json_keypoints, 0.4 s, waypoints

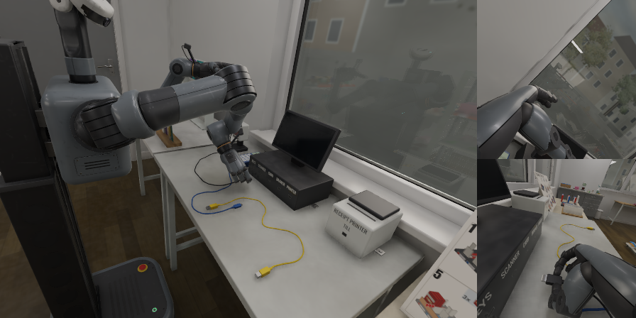R 526 -146 833, 42 -5 -91, -21 -98 -4, 5, tips 17 31 107, 25 58 109, 6 45 63, -14 43 56. L 560 74 1212, 35 -93 -9, -94 -35 -5, 96, tips 17 13 122, 29 -106 123, 6 -107 125, -18 -107 121. Base. Camera 51 -782 1316, 51 74 -44, 85 -52 9
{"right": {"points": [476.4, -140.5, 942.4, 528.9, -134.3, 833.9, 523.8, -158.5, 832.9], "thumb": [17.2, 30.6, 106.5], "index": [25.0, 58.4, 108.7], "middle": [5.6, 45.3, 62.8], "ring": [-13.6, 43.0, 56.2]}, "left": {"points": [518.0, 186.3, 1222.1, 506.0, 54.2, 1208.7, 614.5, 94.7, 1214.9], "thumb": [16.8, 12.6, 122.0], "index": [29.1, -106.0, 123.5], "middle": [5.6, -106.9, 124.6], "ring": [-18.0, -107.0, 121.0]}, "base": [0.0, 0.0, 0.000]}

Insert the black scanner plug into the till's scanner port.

{"right": {"points": [522.9, -140.2, 942.8, 574.9, -136.2, 834.3, 570.8, -155.8, 833.5], "thumb": [18.5, 36.9, 103.7], "index": [25.0, 50.4, 103.9], "middle": [5.6, 45.1, 62.4], "ring": [-13.4, 42.5, 56.0]}, "left": {"points": [518.6, 186.3, 1221.7, 506.5, 54.3, 1208.4, 615.1, 94.7, 1214.5]}}
